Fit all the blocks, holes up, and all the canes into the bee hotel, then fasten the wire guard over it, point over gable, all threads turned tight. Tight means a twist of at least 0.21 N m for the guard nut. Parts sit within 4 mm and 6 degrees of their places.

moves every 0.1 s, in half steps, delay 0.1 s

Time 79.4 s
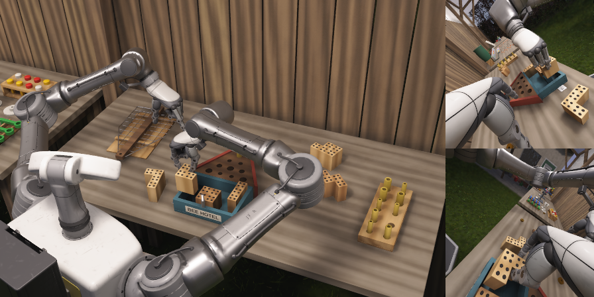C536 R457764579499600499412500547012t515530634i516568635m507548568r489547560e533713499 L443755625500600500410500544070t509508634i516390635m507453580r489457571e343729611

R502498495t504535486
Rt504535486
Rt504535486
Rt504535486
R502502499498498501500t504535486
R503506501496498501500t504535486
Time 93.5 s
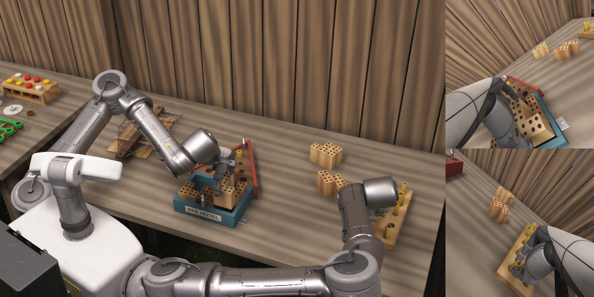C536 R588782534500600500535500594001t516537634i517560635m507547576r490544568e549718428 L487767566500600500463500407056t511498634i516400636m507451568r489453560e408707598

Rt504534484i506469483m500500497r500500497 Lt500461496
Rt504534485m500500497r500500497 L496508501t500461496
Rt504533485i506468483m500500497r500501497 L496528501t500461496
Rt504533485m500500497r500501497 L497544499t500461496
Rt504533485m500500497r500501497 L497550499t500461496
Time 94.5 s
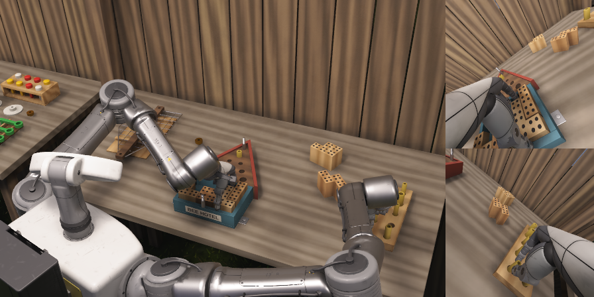C536 R589780534500600501535500594001t516537634i517561635m507549568r489546561e549718427 L487781566500600500463500407060t510501634i517398636m507451568r489453560e410716600

R473438519t504533485 Lt500500501
R450448538t504533485 L497486499t499504500i500496500m500500501
R428468557t504533485e503488537 L498466501t499505500i500495500m500501506r500502505
R411482570t504533485e504486550 L492440507500498500500t500503500m500502508
R405488572t504533485 L479418519500494500500t500501500i499500500m500502508r500501506
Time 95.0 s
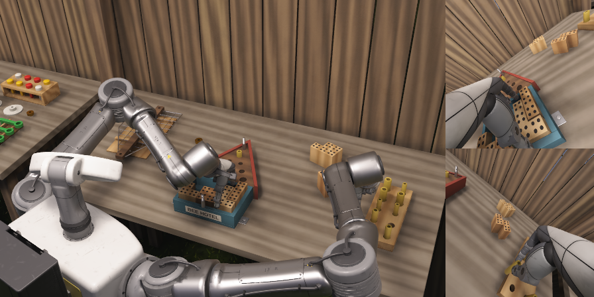C536 R575768545500600500535500594001t516537634i517560635m507549568r489546560e549713434 L487775566500600500463500407067t509505634i517392636m507453573r489455564e408712599

R404490573t504533485 L463416538500490500500i500501500m500500506r500501506e449448507
R405490572t504533485 L445434557500484500500m500500504r500501505e433458515
R406490574t504533485 L433456570500480500500r500501504
R406490574502498499500t504533485 L425472578500478500500
R408492573t504533485 L424480580500480500500m500500501
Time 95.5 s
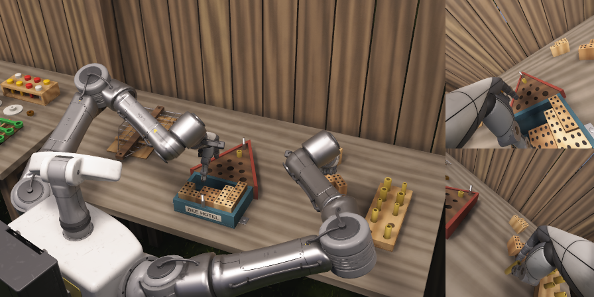C536 R553766562500600500535500594001t516537634i517561635m507549568r489546560e549712447 L475760579501600500475500403066t509505634i516393636m507453579r489456571e395703602

R407490572t504533485e490496585 L424484580501480502500
R407490572t504533485e484492587 L425484578501480502500
R407490572t504533485e479494591 L423484578501478502500
R407490572t503533485e475498593 L423484578500478500500
R408490573502500499500t503533485e470498595 L424486580500480500500
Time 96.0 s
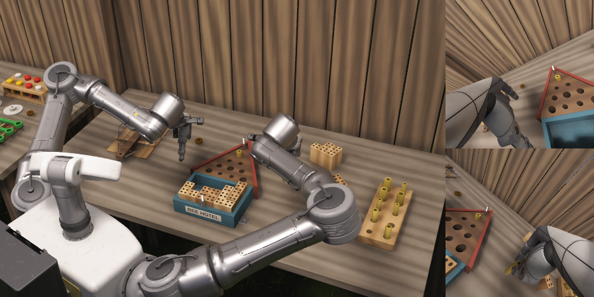C536 R527764583500600501535499594001t516537634i517561635m507549568r489546560e545710473 L453756602501600499496499400066t509505634i516393636m507453580r489456571e367703607

R408490573t503533485e463496595 L425486580501480502500
R407490572t503533485e458496593 L425484580501478502500
R409492571t503533485e452498593 L425484578503478501500
R411492570t503533485 L427484577503480501500
R410498568t503533485 L427484577503480501500
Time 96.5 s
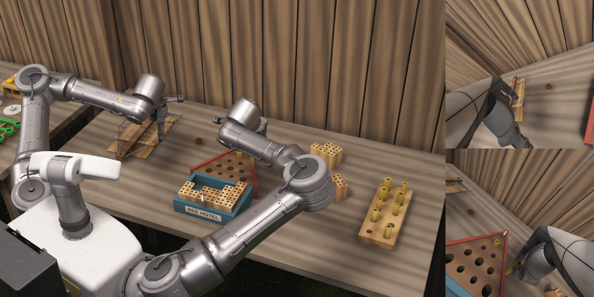C536 R506762601501600501535499594001t516537634i517561635m507549568r489546560e536708492 L436753621500600499512499401066t509505634i516393636m507453580r489456571e351704606

R415510564t503533485 L427484577500480500500e446504488
R436524550t503533485 L427486577500480500500e453502488
R463532527t503533485 L427484577503480501500
R486526508t503533485 L430492574503480501500
Rt503533485 L436506567503480501500
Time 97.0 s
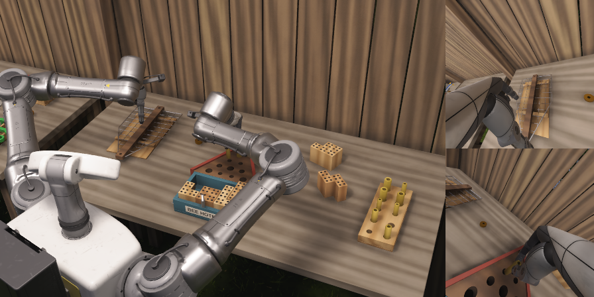C536 R489767614501600501535499594001t516537634i517561635m507549568r489546560e524711509 L416750643500600499530499405066t509505634i516393636m507453580r489456571e336705603

Rt503533485 L449520551501484502500
R501498497502500499500t503533485 L469528531
Rt503533485 L489522511502496499500
Rt503533485 L497510499
Rt503533485 L500500496
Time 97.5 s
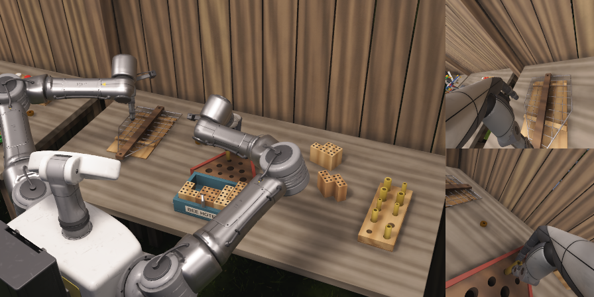C536 R489768614501600502535498594001t516537634i517561635m507549568r489546560e524713510 L407755653500600499539499408066t509505634i516393636m507453580r489456571e330709602

Rt503533485
Rt503533485 L501498497
R499498498t503533485
Rt503533485
R502498495t503533485 L503496497
Rt503533485
Rt503533485 L502496495
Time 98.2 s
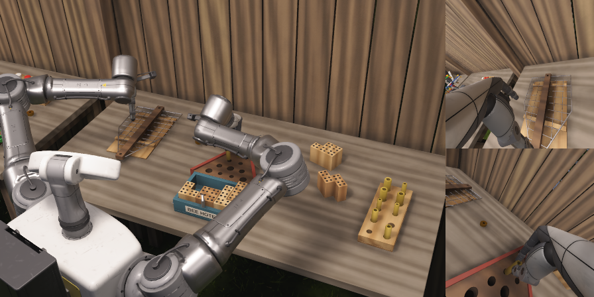C536 R490768614501600502535498594001t516537634i517561635m507549568r489546560e524713510 L407755653500600499539499408066t509505634i516393636m507453580r489456571e331709602

Rt503533485
Rt503533485
Rt503533485
R503504501503500501500t503533485
R506510504504500505500t503533485
R505516502t503533485
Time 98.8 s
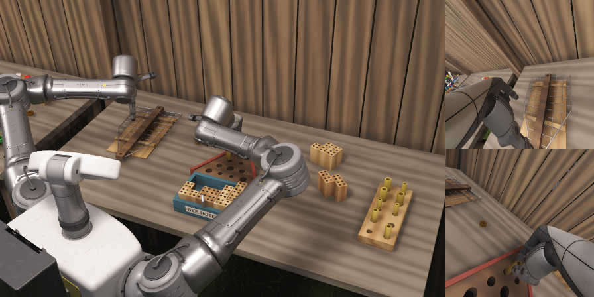C536 R490769614500600503535497594001t516537634i517561635m507549568r489546560e525713510 L407755653500600499539499408066t509505634i516393636m507453580r489456571e331709602

R504516499t503533485
R499510496t503533485
R499502496t503533485
Rt503533485
Rt503533485
R501502497t503533485
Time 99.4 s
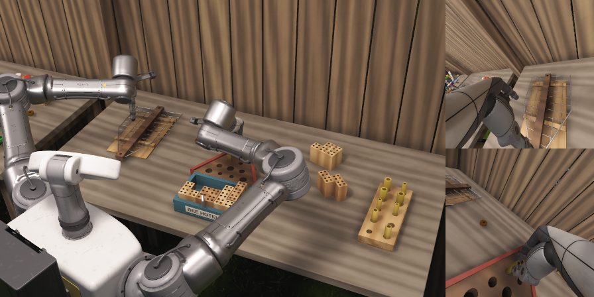C536 R490772615499600503535497594001t516537634i517561635m507549568r489546560e526716510 L407755653500600499539499408066t509505634i516393636m507453580r489456571e331709602

R501522497t503533485e498510505
R501542497t502526490i505475489
R500546496t500509497i501491497
R499534496t500499500i500500499
R499518498i500500499
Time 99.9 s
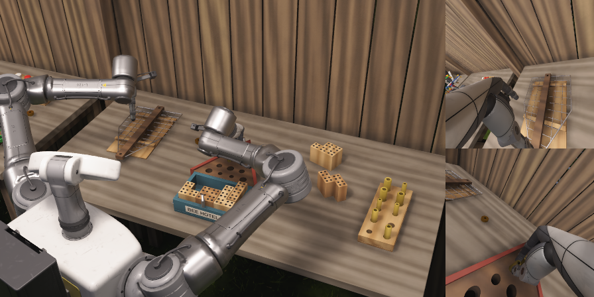C536 R490779615499600503535497594002t516538634i517562636m507549568r489546560e526719510 L407755653500600499539499408066t509505634i516393636m507453580r489456571e331709602

Rt500499500
Ri500501500
R500494496t500498499i500502500
R500474496t499494500i499508500m500499503r500499503
R502450495t499497500i499505500m500499505r500498505
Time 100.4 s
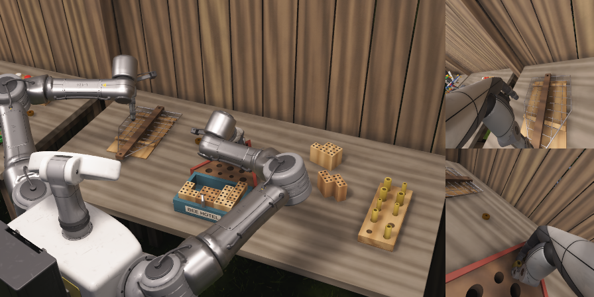C536 R490781615499600503535497594006t516535634i517564635m507549568r489546560e526721510 L407755653500600499539499408066t509505634i516393636m507453580r489456571e331709602

R517440487500502500500t499496500i499506500r500499506
R535442478500504500500t500498500i500503500m499499507r500499506e510466477
R565462463500506500500r500499506e527478460
R589480451500508500500m500500505e541490444
R603494444500510500500e545500438
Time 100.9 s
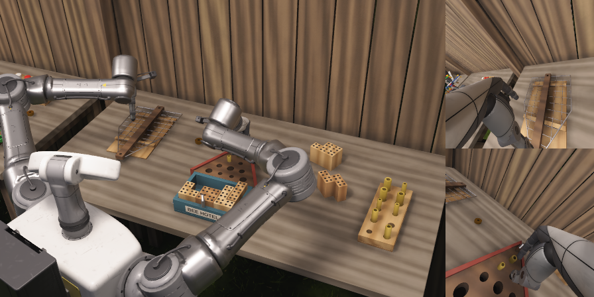C536 R497769611499600504537497593014t515529634i517572635m507546576r489544569e529714504 L407755653500600499539499408066t509505634i516393636m507453580r489456571e331709602

R602496442498510501500m500500502r500500501e540500438
R602496442497510499500m500500502e537498435
R600496443497510499500
R600496443499510498500
R600496443500510500500
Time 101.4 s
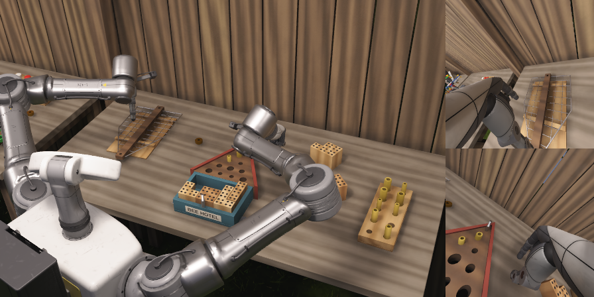C536 R524768597500600503545498589014t515529634i517572635m507547579r489544571e540713486 L407755653500600499539499408066t509505634i516393636m507453580r489456571e331709602

R600496443498510501500
R601496445498510501500e518500446
R601496445497512499500e514498448
R603496444499512498500e512498453
R602498442500510500500
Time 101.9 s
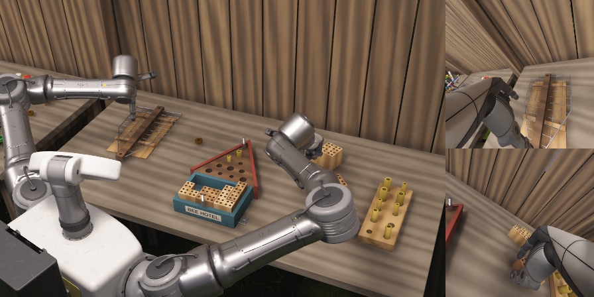C536 R550768583500600502553499585014t515529634i517572635m507547580r489544571e547713470 L407755652500600499539499408066t509505634i516393636m507453580r489456571e331709602

R600496443500510500500
R600496443497510499500
R600496443497510499500
R599496445500510500500e505506473
R601494445500510500500e503504480
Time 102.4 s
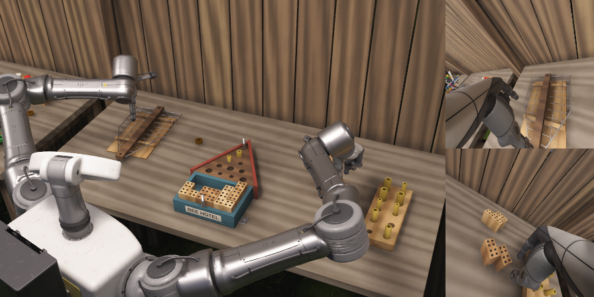C536 R577767568500600501561500580014t515529634i517572635m507547580r489544571e549715458 L407755652500600499539499408066t509505634i516393636m507453580r489456571e331709602

R601496445499510498500e503508486 L499498498
R598500443499510498500e503510492
R593512447499512498500e504514499 Le507496502
R583524454499510498500e505522502
R556532468499506498500e505522507
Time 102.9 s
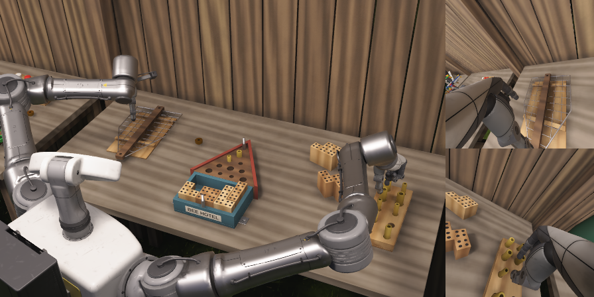C536 R603768555499600500568500574014t515529634i517572635m507547580r489544571e550716453 L407755652500600499539499408066t509505634i516393636m507453580r489456571e331709602

R525532482
R506518493
hold
hold
hold
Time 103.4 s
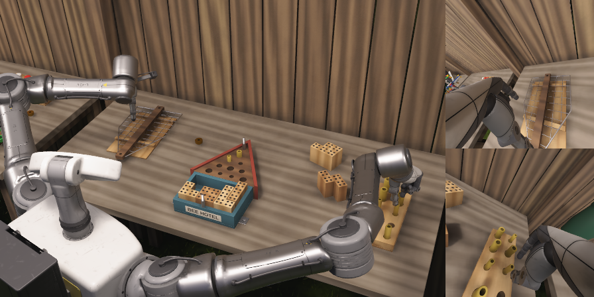C536 R611774550500600500570500572014t515529634i517572635m507547580r489544571e551719453 L407755652500600500539499408066t509505634i516393636m507453580r489456571e331708602

hold
hold
R496498500
hold
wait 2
R499514498t500502500i499498500
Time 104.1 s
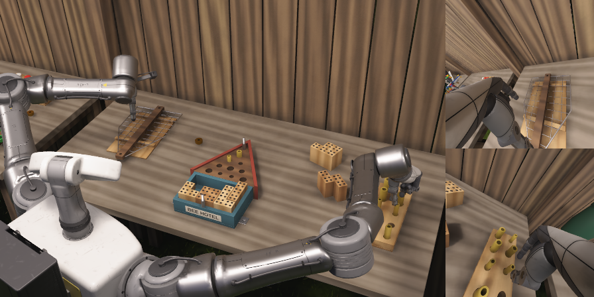C536 R611774550500600500570500572014t515529634i517572635m507547580r489544571e551719453 L407755652500600500539499408066t509505634i516393636m507453580r489456571e331708602

R502532499t501503500i500496500
R502538499t500503501i500496500
R499528498t500503501i500495500
R497516497t500503500i500496500
Rt501505500i501495500
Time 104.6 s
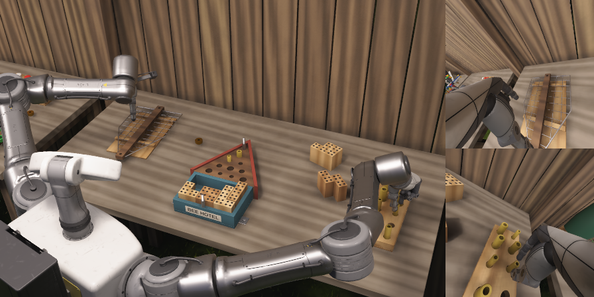C536 R611781550500600500570500572009t515532634i516568635m507547580r489544571e551723453 L408755652500600499539499408066t509505634i516393636m507453580r489456571e331708602

R497498499500502500500t501505500i501495500
Ri501495500
R497498499500500500500t500501500i500499500
R499498498t501513495i502487495m500500499r500500499
Rt503526489i504475488m500500497r500500497
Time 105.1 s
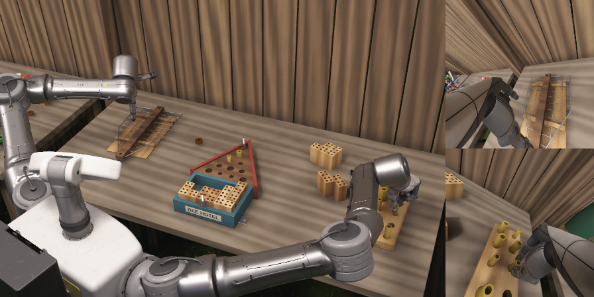C536 R611782550500600500570500571003t516536635i517563636m507547580r489544571e552723453 L407755652500600500539499408066t509505634i516393636m507453580r489456571e331708602

Rt504534484i506468483m500500496
R497494499t504533485r500500497
R497474499t504532485m500500497r500500497
R496450500t503526489i504475488m500500497r500500497
R490420502t502517494i503483493m500500497r500500497
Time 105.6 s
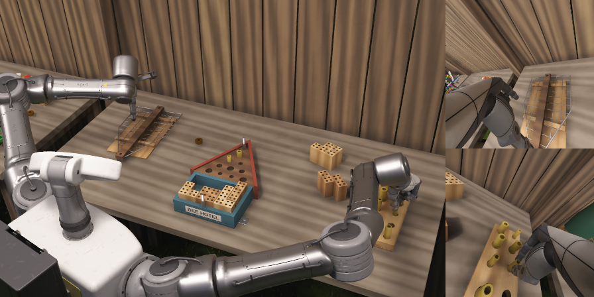C536 R611780550500600500570500572000t517538634i518561635m507547575r489544567e551722453 L408755652500600500539499408066t509505634i516393636m507453580r489456571e331708602

R479406508t501514496i502486495m500500497r500501497e490460514
R455412521500498500500t501514495m500500497r500501497e489458515
R428434536500496500500t501515495m500500497r500501497e491468516
R412460544500494500500t501515495m500500497e494480517
R405478549500494500500t502518494i503482493m500501498r500501498e493484522
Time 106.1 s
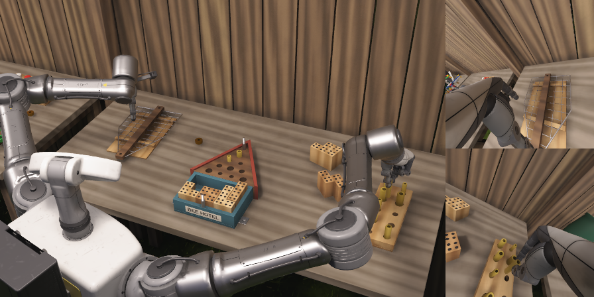C536 R602760555500600500569500572001t516538634i517562635m507547571r489545562e549713454 L407755652500600500539500408066t509505634i516393636m507453580r489456571e331708602

R401492550500494500500t502522492i504478491m500501498r499502499e494488528
R400496551500494500500t503525490i505475489m500501499
R401500550t503528488i505473487
R401502550501494502500t504531486i506470484
R400504551501494502500t504533485i507469483e490494547
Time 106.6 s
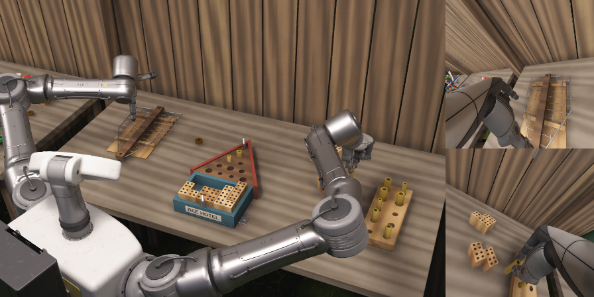C536 R577758568501600500565499576001t517538634i517561635m507548568r488547560e548710459 L407755652500600499539499408066t509505634i516393636m507453580r489456571e331708602

R401502550500494500500t504532485
R401502548500494500500t504533485
R401502548501494502500t504533485
R401502550501494502500t504532485e480496561
R401502550t504533485e477494564
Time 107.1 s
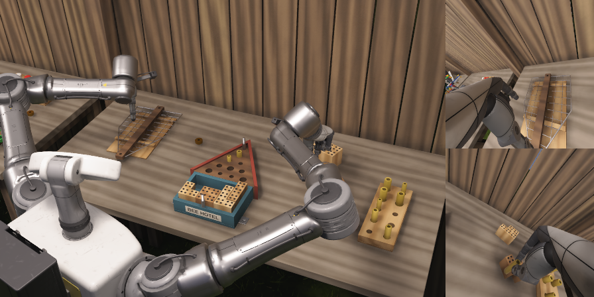C536 R552759582501600500561499579000t517538634i517561635m507548568r488547560e545709471 L407755653500600500539499408066t509505634i516393636m507453580r489456571e331708602

R401502550500494500500t504533485e474496566
R401502548500494500500t503529487i505472486e472498566
R403502548502494499500t504532485i507469484e468500568
R403502550502494499500t503526489i505475488m500500499e464500569
R403504550t503526489e459502571
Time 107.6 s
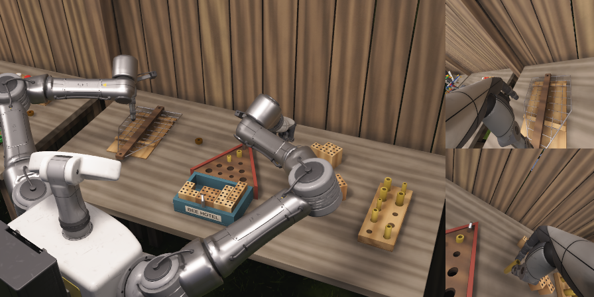C536 R526760595501600501558499582000t517538634i518561635m507548568r488547560e538707487 L407755653500600500539499408066t509505634i516393636m507453580r489456571e331708602

R403506550501496502500t503525490i505476489e457506572
R410516545503494501500t501517494i503484493m500501499r500500499e459512567
R422528538t501514495i503486494e463518559
R448534522502496499500t501516495i503484494
R476532509t501514495i502485494m500499501
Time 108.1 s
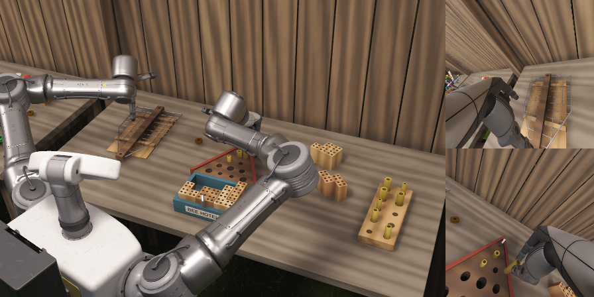C536 R502764608501600501554499584001t517538634i517562635m507549567r488547559e527708504 L407755653500600499539499408066t509505634i516393636m507453580r489456571e331708602

R494520500t501516495i502483494r500500501
Rt501515495i502485494
Rt501515495
Rt501515495
Rt501515495
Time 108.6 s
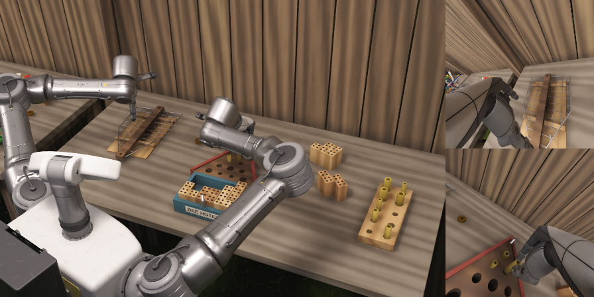C536 R499768610501600502553498585001t516538634i517562635m507548567r488547560e526710507 L407755653500600499539499408066t509505634i516393636m507453580r489456571e331708602

Rt501515495
R502498495t501515495
R504498494t501515495
Rt501515495
Rt501515495
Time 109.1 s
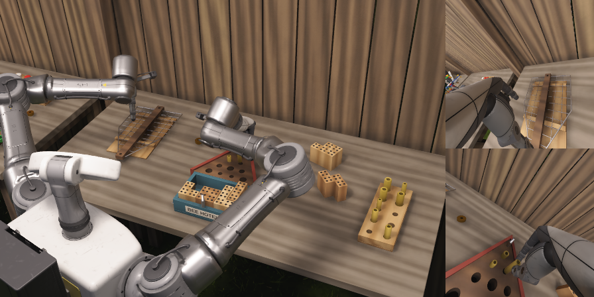C536 R499768609501600502553498585001t516538634i517562635m507548567r488547560e526711506 L407755653500600499539499408066t509505634i516393636m507453580r489456571e331708602

Rt501515495
Rt501515495
R501500497t501515495
R506506498501500504500t501515495
R506512500502500506500t501515495
R504516499t501515495
R501514497t501515495
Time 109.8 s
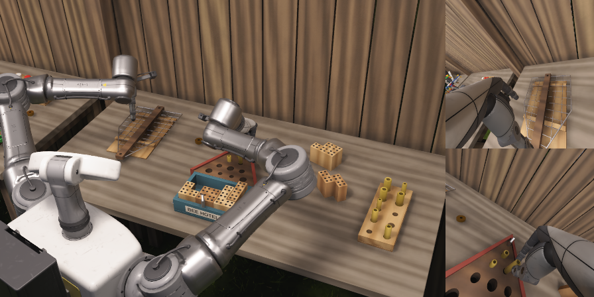C536 R500771610498600502553499585001t516538634i517562635m507548567r488547560e528713506 L407755653500600499539499408066t509505634i516393636m507453580r489456571e331708602

Rt501515495
Rt501515495
Rt501515495
Rt501515495
R501510497t501515495
R499532498t501515495
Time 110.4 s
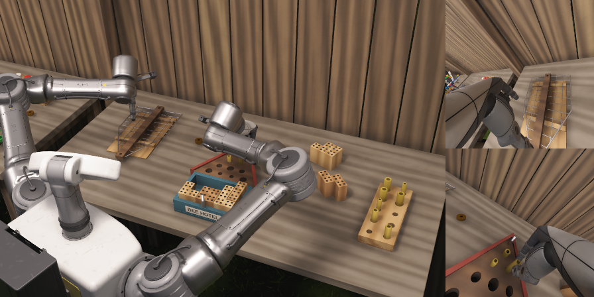C536 R500772610498600503553499585001t516538634i517562635m507548567r488547560e528713506 L407755653500600499539499408066t509505634i516393636m507453580r489456571e331708602

R499546498t500508497i501492497
R501542497t500501500i500499500
R500528496t500499500i500501500e498514507
hold
R499500496t500499500i500501500
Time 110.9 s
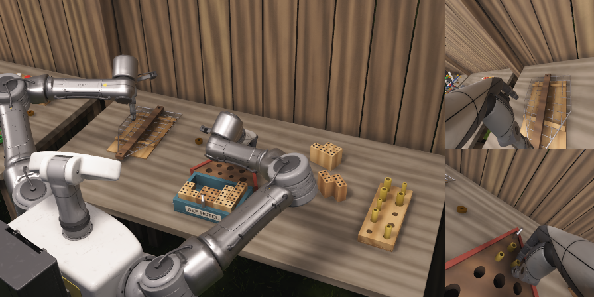C536 R500781610498600502553499585004t516536634i517563635m507548568r488547560e529719507 L407755653500600499539499408066t509505634i516393636m507453580r489456571e331708602

Ri500501500
R501488497t499496500i499504500
R501464497t499495500i499506500m500499505r500498505
R508444493t500498500i500503500m500499504r500499505
R523438481t500497500i500505500m499499508r500499506
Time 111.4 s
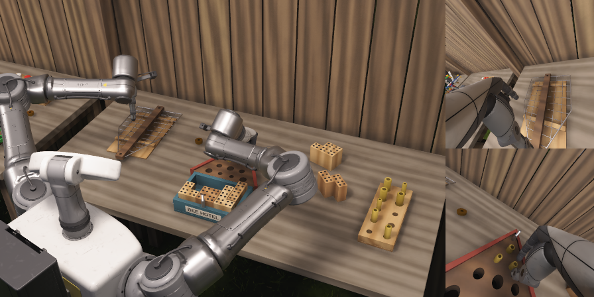C536 R500777610498600503553499585010t515532634i516568635m507548570r488546563e528717507 L407755653500600499539499408066t509505634i516393636m507453580r489456571e331708602

R545450466500498500500t500496500i500505500m499500505r501499505
R572470447498496501500r501499505e539484438
R591488435498494501500m500500502r501498504e547490422
R598494431498494501500m500500502r500499502
R595496430499494498500t500499500m500500502
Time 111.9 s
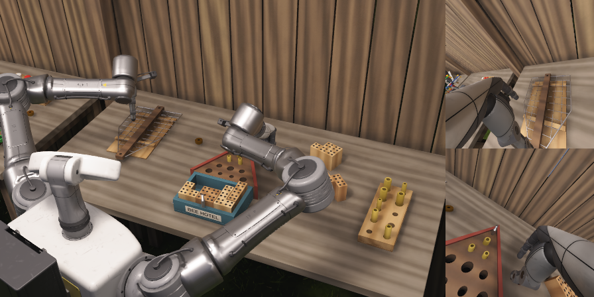C536 R516769599498600502551499586016t515528634i517574635m507547577r490544571e536711493 L407755653500600499539499408066t509505634i516393636m507453580r489456571e331708602

R596496431499494498500m500500502
R596496431498494501500m500500502
R596494431498494501500m500500502e525500424
R594496432500494500500e519498426
R594496432499494498500
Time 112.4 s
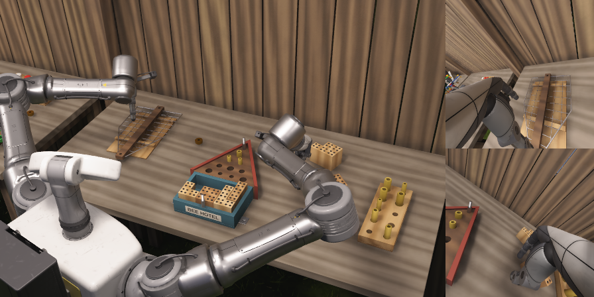C536 R542768581499600501546500589017t515527634i517574635m507547580r489543571e546712471 L407755653500600499539499408066t509505634i516393636m507453580r489456571e331708602

R595496430499494498500
R596496431500494500500
R596496431498494501500
R594496432497494499500e503500452
R594496432499494498500e503500456
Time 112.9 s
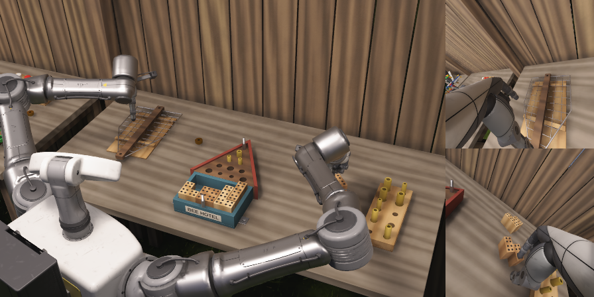C536 R567767564499600500540500592017t515527634i517574635m507547580r489543571e549713452 L407755652500600499539499408066t509505634i516393636m507453580r489456571e331709602

R594496432499494498500e502506461
R592502433500494500500e503508473
R587516437
R571526450499496498500
R542532469
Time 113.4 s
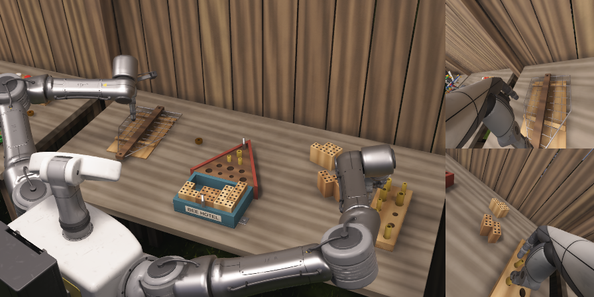C536 R591769547499600500536500593017t515527634i517574635m507547580r489543571e550714441 L407755652500600500539499408066t509505634i516393636m507453580r489456571e331708602

R518528485
hold
hold
hold
R497498499
